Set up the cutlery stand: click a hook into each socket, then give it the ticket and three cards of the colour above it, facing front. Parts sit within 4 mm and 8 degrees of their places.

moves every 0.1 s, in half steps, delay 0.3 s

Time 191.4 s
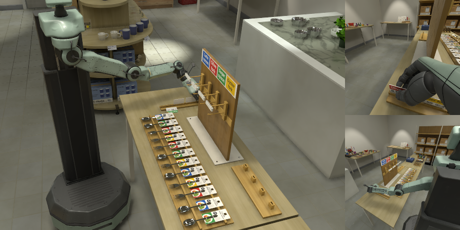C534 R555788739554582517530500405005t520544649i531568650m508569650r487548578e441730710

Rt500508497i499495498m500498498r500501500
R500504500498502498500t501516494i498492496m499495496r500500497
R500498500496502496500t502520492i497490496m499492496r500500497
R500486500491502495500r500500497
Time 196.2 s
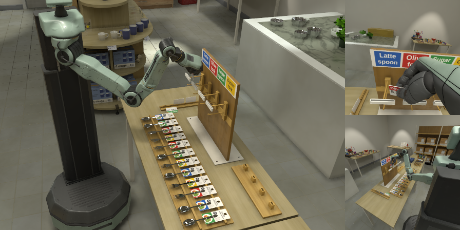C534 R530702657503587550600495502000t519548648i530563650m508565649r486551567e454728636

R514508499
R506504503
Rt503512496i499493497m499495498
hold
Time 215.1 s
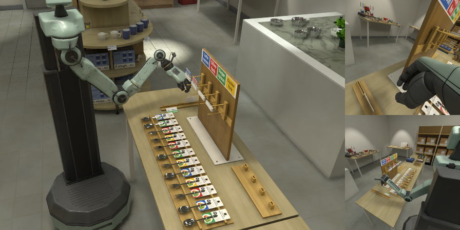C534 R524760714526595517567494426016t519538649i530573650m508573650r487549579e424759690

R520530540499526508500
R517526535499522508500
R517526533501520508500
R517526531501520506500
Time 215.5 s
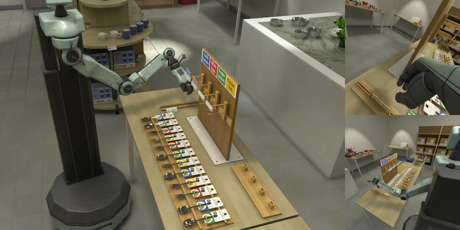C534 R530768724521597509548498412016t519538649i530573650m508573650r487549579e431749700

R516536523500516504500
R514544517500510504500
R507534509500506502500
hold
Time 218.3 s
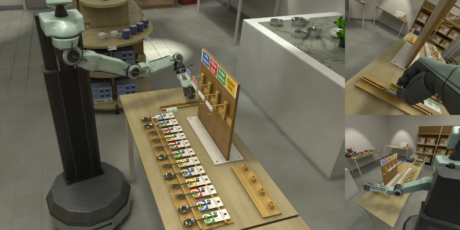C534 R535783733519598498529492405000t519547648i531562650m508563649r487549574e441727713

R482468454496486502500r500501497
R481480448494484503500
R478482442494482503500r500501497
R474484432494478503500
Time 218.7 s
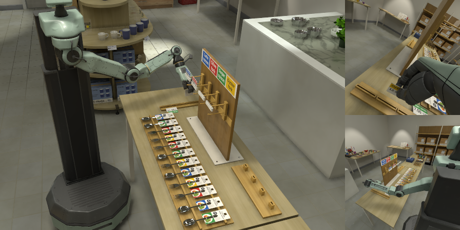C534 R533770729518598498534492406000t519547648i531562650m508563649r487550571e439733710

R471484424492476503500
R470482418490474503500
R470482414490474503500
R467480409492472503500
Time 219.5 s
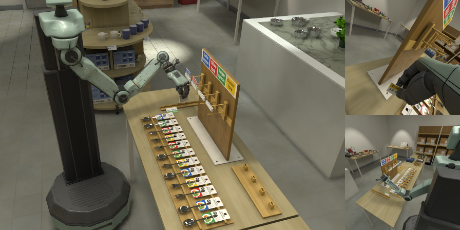C534 R521761695516599495567485427000t519547648i531562650m508563649r486551568e425758689

R465478403490470505500
R465478403490468505500
R465478401490468503500
R465478403490470503500
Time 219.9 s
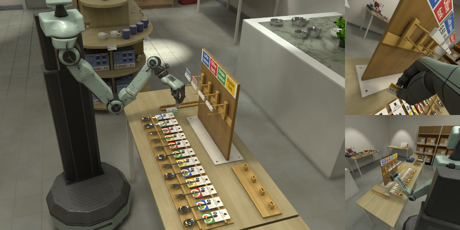C534 R513757673516598492582482446000t519547648i531562650m508563649r486551568e419766676

R465476405492470505500
R477470408494470505500
R496464412496472502500
R517454422498476504500
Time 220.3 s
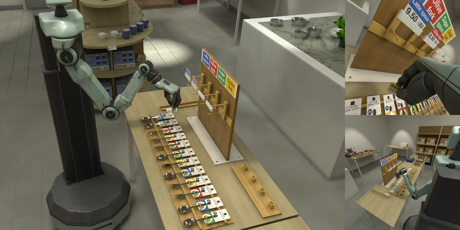C534 R505752652516598489593481469000t519547648i531562650m508563649r486551568e415770663

R536444430503480506500
R550436437507482505500
R557434438509484505500
R559432438506484503500
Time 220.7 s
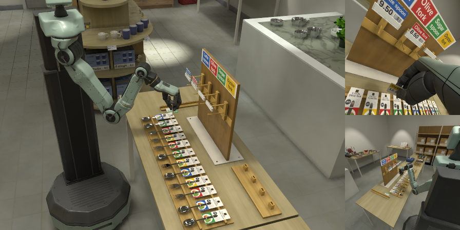C534 R506743633515598490598484489000t519547648i531562650m508563649r486551568e421765649

R559432440506484503500
R561430442508482503500
R561432440508482503500
R557436442506484501500
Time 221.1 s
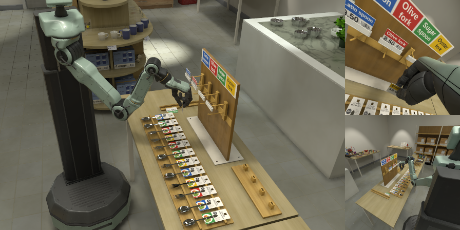C534 R518728620512599497599488502000t519547648i531562650m508563649r486551568e437749634

R553440449506486501500
R550446453506488501500
R546452460506488501500
R545458462504490502500
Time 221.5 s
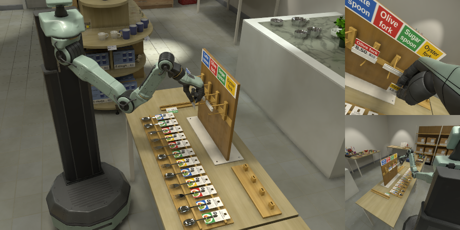C534 R531713607508600504599492515000t519547648i531562650m508563649r486551568e448728621

R547468469502492500500
R549480483502494498500
R538492496
R526502504500500498500
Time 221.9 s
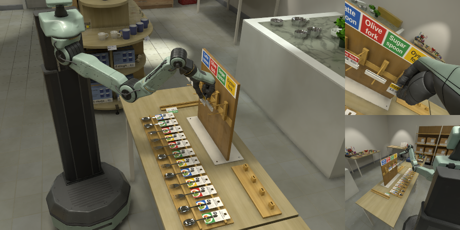C534 R541703598504599509597494524000t519547648i531562650m508563649r486551568e453707613

R514506505
hold
R500502502
hold
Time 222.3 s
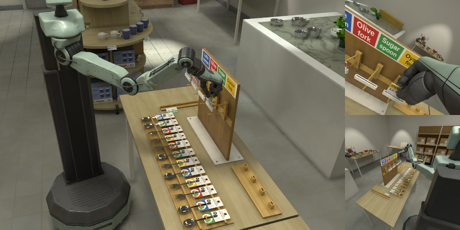C534 R548701597504599511596493526000t519547648i531562650m508563649r486551568e456696612

hold
hold
R500504500
R500506500498500500500
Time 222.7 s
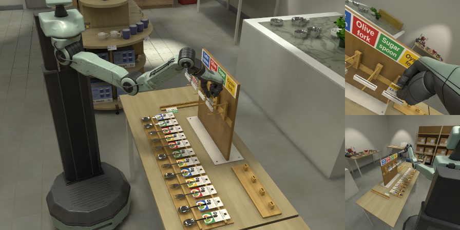C534 R549702598505599510596492526000t519547648i531562650m508563649r486551568e456697612

R500510502498502500500
R500512502498502500500
R500512502
R500508500
hold
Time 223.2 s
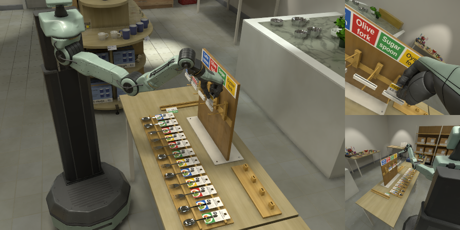C534 R549703598505599509596493525000t519547648i531562650m508563649r486551568e456698613

Rt501518493r500501500
R498500500
hold
hold
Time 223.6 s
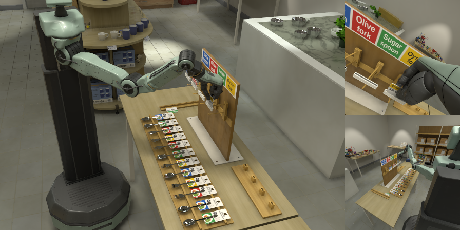C534 R549705598505599509597493525000t519547648i531562650m508563649r486551568e456700613

R500502500504500502500
R500504498508500503500
R500508496508502503500
R499512494508502501500
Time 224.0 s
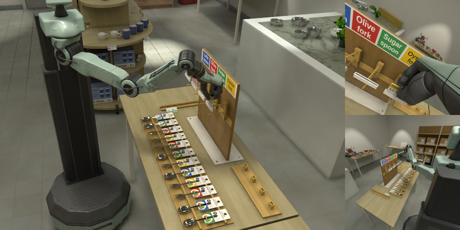C534 R549705598505599509597493525000t519547648i531562650m508563649r486552568e456700613

R500514496506500501500
R502512498
R502508498502500500500
hold
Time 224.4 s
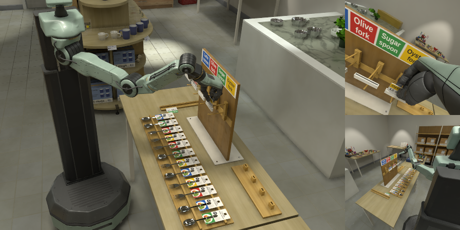C534 R548707597503599515597493524000t519547648i531562650m508563649r486552568e455699612

hold
hold
Rt501509497i498495498m500496498
R500502500t499500500i500499500m500499500
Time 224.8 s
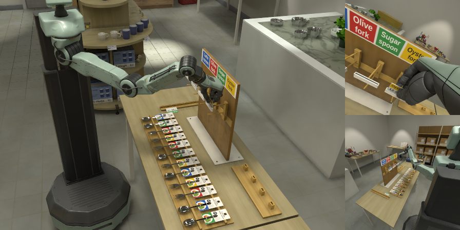C534 R549708597503599517597493524000t519547648i531562650m508563649r486552568e455699611

Rt500499500i500501500m500501500
hold
R500498500t500500499i500501500m500501500
R500488500t500499500i500502500m500501500
R498468500t500496500i500506500m500506500r500500501
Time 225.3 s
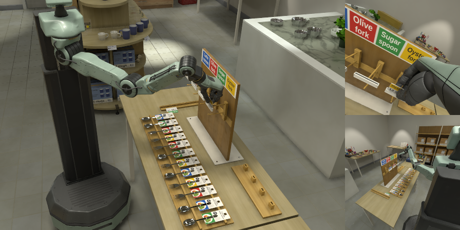C534 R549708597503599517597493524000t519545648i531563650m508564650r486552568e455699611

R494454501t500493500i500509500m500508500r500498505
R482464500r500499506
R464486497500500498500t501498500r500499506
R447520495r500499506
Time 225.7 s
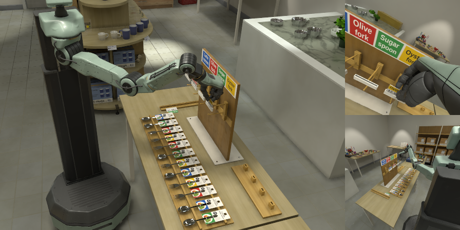C534 R549704597503599517597493524006t519542648i531567650m508568650r486551568e455697611

R439546496500500498500r500498505
R431560496502498496500r500499504
R421568495502498496500
R415574496
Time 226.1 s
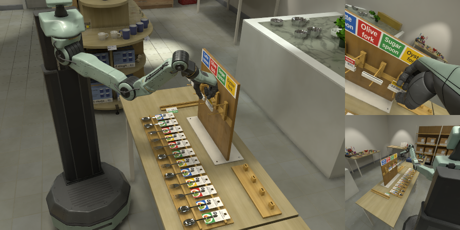C534 R540704596504599516597492524015t519539648i531573650m508573650r487549577e453702609

R413574494502500498500
R415574496502500498500
R415574496502498498500
R417574498502498498500
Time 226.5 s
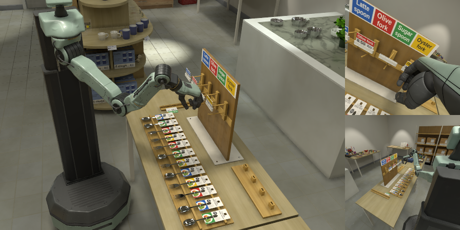C534 R523719595508598516596488524015t520539648i531573650m508573650r487549579e443725608

R420572501502498498500
R433562518
R452548541502500500500
R474534567
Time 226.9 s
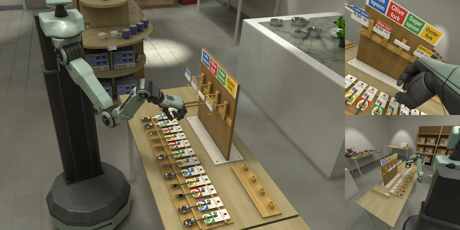C534 R505735594511598517596485524015t520539648i531573650m508573650r487549579e428744610

R492522591502498502500
R506512604
R510508608502498502500
R508508610504498502500
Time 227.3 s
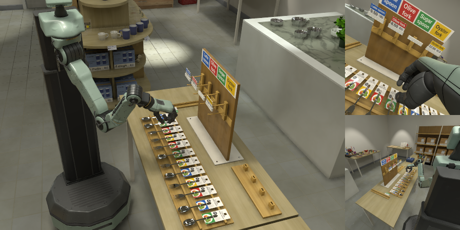C534 R495744605512598518596484524015t520539648i531573650m508573650r487549579e417757618

R508508610
R508508610502498502500
R508508610504498502500
R510508608
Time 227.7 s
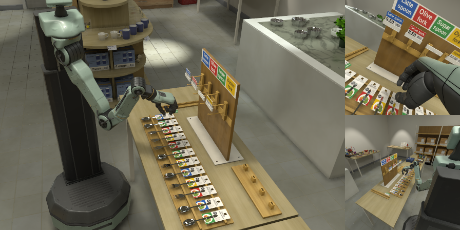C534 R497746629511598519596484524015t520539648i531573650m508573650r487549579e417763630

R510508608
R508506610502500500500
R508508610504498502500
R508508610
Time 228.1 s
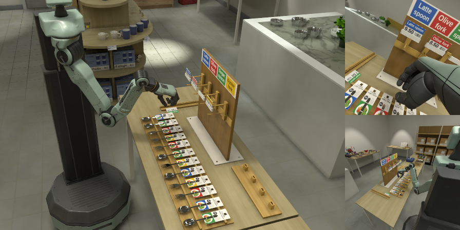C534 R499748654510597521596485525015t520539648i531573650m508573650r487549579e417767643

R510508608
R510508608502500500500
R508510608504500502500
R509518598504498502500t500502501i500496500m500496500
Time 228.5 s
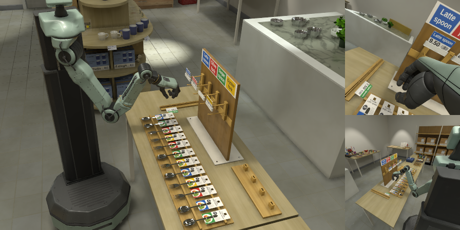C534 R500750678509597522596486526015t520539648i531573650m508573650r487549579e417768655

R512534581504498502500t500503501
R512558559504500504500t500504500
R514580539505502506500t500505498i499497499m500497499
R516596523505502508500t500502500i499499500m500499500
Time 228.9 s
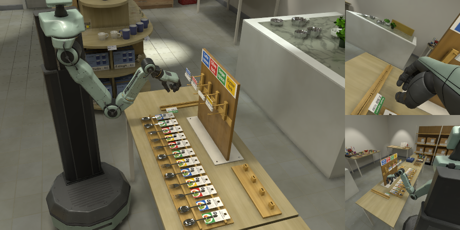C534 R502753701507597524596487526012t520540649i531571650m508571650r487549579e417769666

R517606514505502508500
R515600511505500506500
R509586511504500504500
R503560508
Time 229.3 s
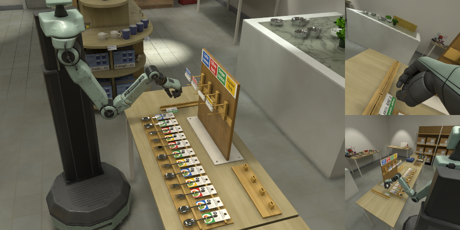C534 R505771709502596526596491525005t520544648i530568650m508568650r487549579e410772669

R500528502
hold
hold
hold
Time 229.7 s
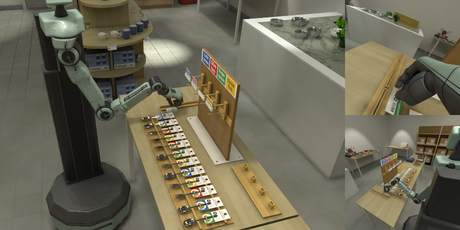C534 R507787712499596529597494525006t520544649i530569650m508568650r487549579e404774668

hold
R502506500500498502500
R502514500
R502522498498494504500
R502528498498492504500
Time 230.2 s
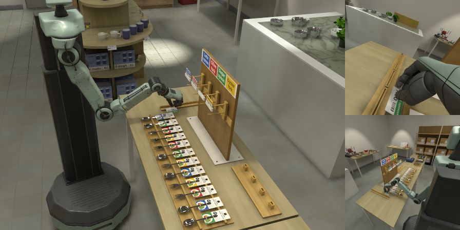C534 R507788712499596529597493525006t520544649i530569650m508568650r487549579e404774668

R502524498
R500516500
R498510500500500500500
R494510499
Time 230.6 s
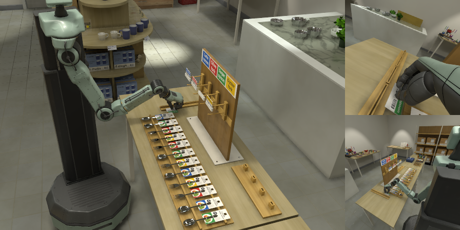C534 R507793712495596528596496529006t520544649i530569650m508568650r487549579e405774668

R488510497
R480510496t499498500
R475508494
R475506494t499493502
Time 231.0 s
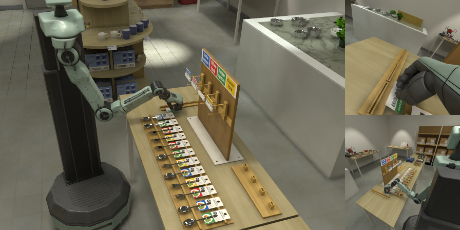C534 R507794711496596528596496529003t520546648i530569650m508568650r487549579e404774667

R475506494t499492502
R475506494t499491502i501500500
R477508494t499491502
R480508496t499491502
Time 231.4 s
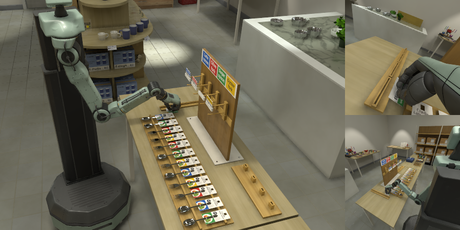C534 R502794710496596528596496529001t520548647i530569650m508568650r487549579e400776667

R486508497t499490503
Rt499494502
Rt500503500i499499500
Rt501505499i499498499
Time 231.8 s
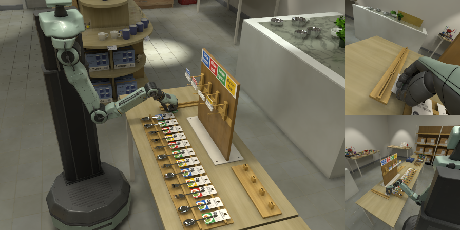C534 R498794709496596528596496529008t519541649i531569650m508568650r487549579e396777666

R498506500
R498502500
R500496500498500502500m500501500
R504488504496498504500
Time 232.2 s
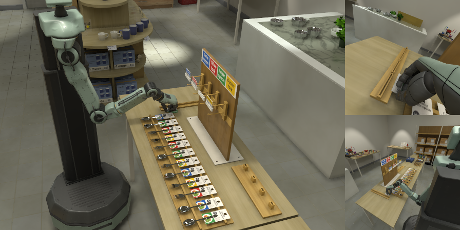C534 R498794709496596528596495529008t519542649i531569650m508568650r487549579e396777666

R514482505495498507500
R533486509489498513500i500501500
R548494516484496522500
R556498519482494524500
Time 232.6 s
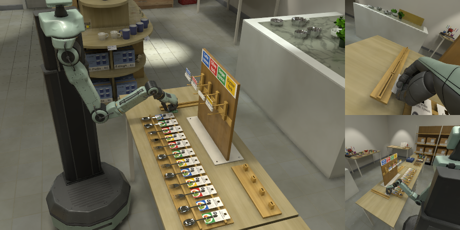C534 R499793709494596526595498530007t519543649i531568650m508569650r487549579e397777666

R556498519482494522500
R546500516484494518500
R533504513487496513500
R519512506493498507500
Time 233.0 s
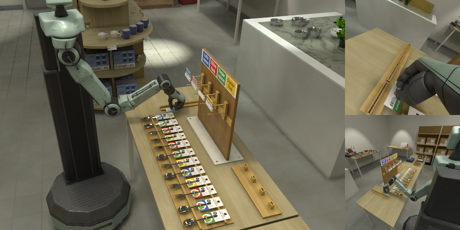C534 R509792712478596514593517532007t519543649i531569650m508569650r487549579e415769671

R504516500
R494512497
R486506495
R479500494
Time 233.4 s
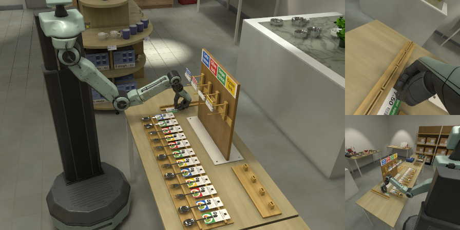C534 R514794714469595506590528533007t519543649i531569650m508569650r487549579e428760676

R473500492
R469500491
R467500491
R465500491
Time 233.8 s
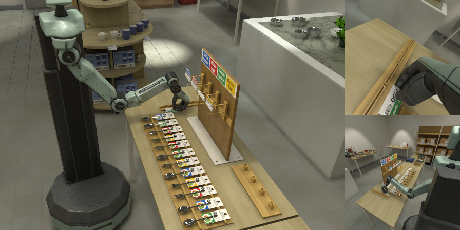C534 R511795712470595506591527533007t519543649i531569650m508569650r487549579e425762675

R467500489
R467500489500500502500
R465500489
R465500491
